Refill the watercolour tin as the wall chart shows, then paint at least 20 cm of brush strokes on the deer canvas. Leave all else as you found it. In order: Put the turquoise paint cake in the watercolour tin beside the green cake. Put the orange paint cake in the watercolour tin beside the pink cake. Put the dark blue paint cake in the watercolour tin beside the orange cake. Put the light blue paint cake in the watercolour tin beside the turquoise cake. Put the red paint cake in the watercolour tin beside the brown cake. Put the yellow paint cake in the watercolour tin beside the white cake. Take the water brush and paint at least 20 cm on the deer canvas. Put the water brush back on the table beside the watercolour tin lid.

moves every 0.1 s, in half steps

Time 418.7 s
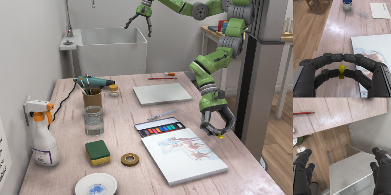C525 R484585674469595491405470510126t518426647i518574647m482574647r482426647e573558679 L558629458522574437404506473000t518508630i518495630m482488631r482511631e589581560

L432498576501492496500
L432502576501492496500
L433506574499492496500
L431508574499492496500
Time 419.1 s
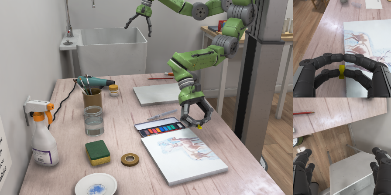C525 R484585674469595491405470510126t518426647i518574647m482574647r482426647e573558679 L543630475529573438406509468000t518508630i518495630m482488631r482511631e584581564

L433510574501492496500
L436510571501492496500
L444512563501494496500
L454514553500494498500
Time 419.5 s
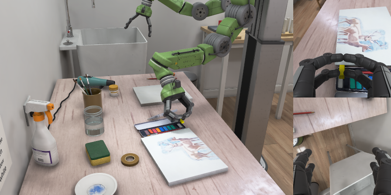C525 R484585674469595491405470510126t518426647i518574647m482574647r482426647e573558679 L529633489534572439408512463000t518508630i518495630m482488631r482511631e576579564

L474524533
L491530512
L500520502502500500500
hold
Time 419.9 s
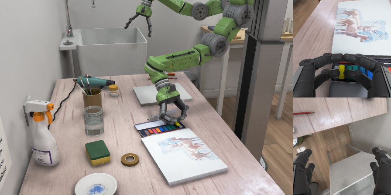C525 R484585674469595491405470510126t518426647i518574647m482574647r482426647e573558679 L526638492535572440409513461000t518508630i518495630m482488631r482511631e572579564

L502498500
hold
hold
L502504500500502500500
L502508499
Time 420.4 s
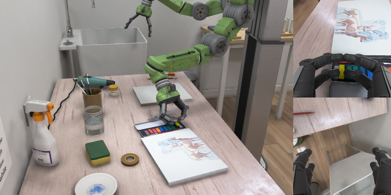C525 R484585674469595491405470510126t518426647i518574647m482574647r482426647e573558679 L526638492535572440408513462000t518508630i518495630m482488631r482511631e572579564

L502508499
L502506500
L501504502
hold
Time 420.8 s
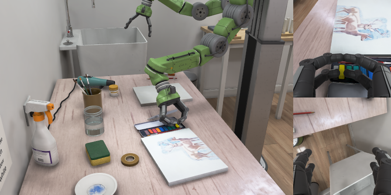C525 R484585674469595491405470510126t518426647i518574647m482574647r482426647e573558679 L526640492535572440408513462000t518508630i518495630m482488631r482511631e572579564

L500498502
L498500501
L498500501
L498500500
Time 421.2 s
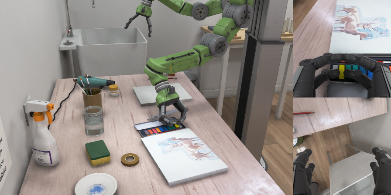C525 R484585674469595491405470510126t518426647i518574647m482574647r482426647e573558679 L526640492535572440408513462000t518508630i518495630m482488631r482511631e571579564

hold
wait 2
Lt500499500i500502499m500504498r500496498
Lt500503500i500496500m500500499r500500499
Lt500507500i500490500m500497499r500504499
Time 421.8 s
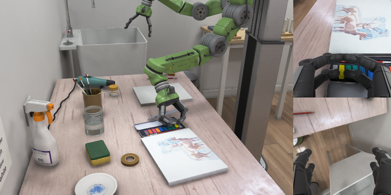C525 R484585674469595491405470510126t518426647i518574647m482574647r482426647e573558679 L526640492535572440408513462000t518510630i518494630m482488631r482511631e571579564

Lt500508501i500489501m500495500r500506500
Li500491501m500495500r500506500
Lm500497500r500506500
Li500498500r500505501
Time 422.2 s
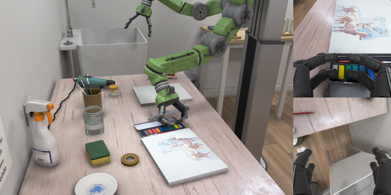C525 R484585674469595491405470510126t518426647i518574647m482574647r482426647e573558679 L526640492535572440408513462017t518517631i518484631m482483631r482516630e571579564

hold
hold
hold
L502490500501490506500t500503500i500497500m500497500r500505501
L502478500501478513500r500506501
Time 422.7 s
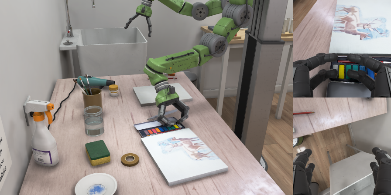C525 R484585674469595491405470510126t518426647i518574647m482574647r482426647e573558679 L526640492535573441409511460019t518517631i518483631m482483630r482519631e571579564

L500470502502468517500i500497500m500497500r500503500
L499468506504460519500r500499500
L497470514505454522500
L497476522505454524500
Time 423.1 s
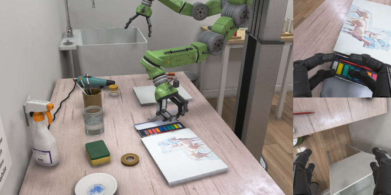C525 R484585674469595491405470510126t518426647i518574647m482574647r482426647e573558679 L525634494539579453424500435024t518520631i518480631m482480631r482521631e568575560

L495484530505454524500
L493488535505454524500
L493490537505452524500
L495492538505452524500
